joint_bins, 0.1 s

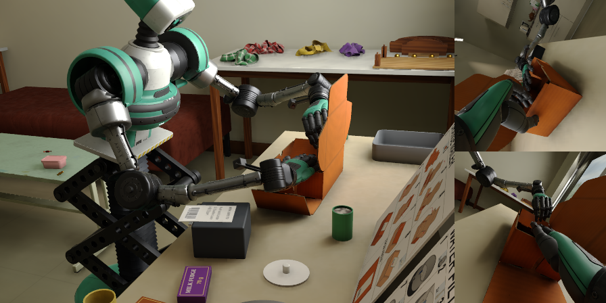R joints 44 22 -17 82 91 -81 -61, 552 -78 753, -7 50 -86, 19 86 48, 29, tips 54 104 74, 26 144 97, 4 154 102, -18 145 98, -39 121 86. L joints 49 37 -25 95 97 -70 -82, 576 104 820, 39 -40 -83, 20 92 -35, 23, tips 14 -27 124, 21 -65 125, 4 -65 125, -12 -67 122, -28 -68 109. Torso joints 138. Base. Camera 912 -1264 1311, -39 85 -34, 92 40 -6

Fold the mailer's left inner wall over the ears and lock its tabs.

128 128 128 128 128 128 128 79 127 129 128 128 128 128 128 128 128 128 128 128 128 128 128 128 129 127 130 125 129 128 51 128 128 128 128 128 128 128 128 128 128 128 128 128 128 128 128 128 128 128
